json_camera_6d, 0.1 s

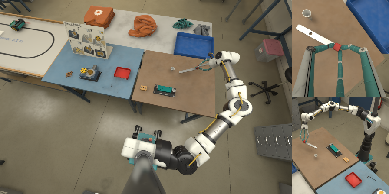R 504 -286 984, -23 -8 97, 96 -19 21, 17, tips 0 -28 203, 8 2 199, -8 3 200. Base. Camera 1784, -1 -36 -93
{"arm": {"position": [0.504, -0.286, 0.984], "rotation": [-0.165, -0.979, -0.122, 0.958, -0.188, 0.215], "gripper": 0.017, "thumb": [0.000, -0.028, 0.203], "index": [0.008, 0.002, 0.199], "middle": [-0.008, 0.003, 0.200]}, "base": [0.000, 0.000, 0.000]}

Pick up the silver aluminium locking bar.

{"arm": {"position": [0.505, -0.288, 0.979], "rotation": [-0.164, -0.979, -0.122, 0.958, -0.188, 0.218], "gripper": 0.002, "thumb": [0.000, -0.010, 0.198], "index": [0.007, -0.009, 0.196], "middle": [-0.007, -0.012, 0.196]}, "base": [0.000, 0.000, 0.000]}
